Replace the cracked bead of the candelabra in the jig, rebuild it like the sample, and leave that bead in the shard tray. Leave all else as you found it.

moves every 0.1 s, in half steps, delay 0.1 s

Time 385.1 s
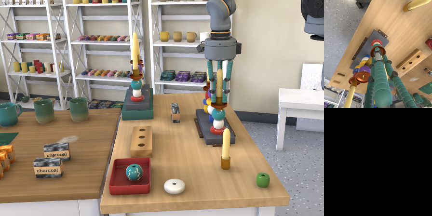C520 R545591518500600500476500403026e563467491

hold
hold
R500498500500542500504
R500498500500574500500
R500498500500556500500
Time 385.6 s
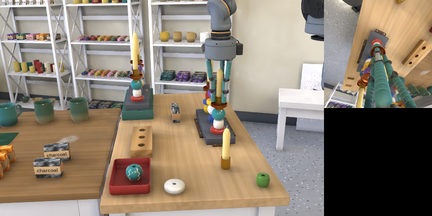C520 R545591518500600500456500410026e563467491

R500498500500524500500
hold
hold
hold
hold
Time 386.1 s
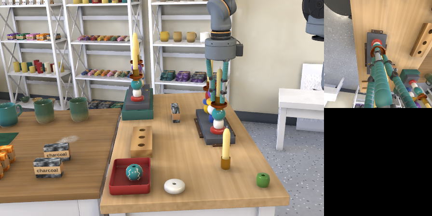C520 R545591518500600500436500423026e564468490

hold
hold
R500496500
hold
hold
R500496500500502500515
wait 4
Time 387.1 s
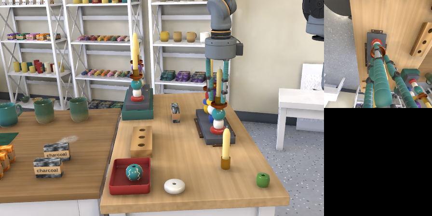C520 R545591518500600500435500424041e564467490

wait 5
R500502500
hold
hold
hold
R500484500
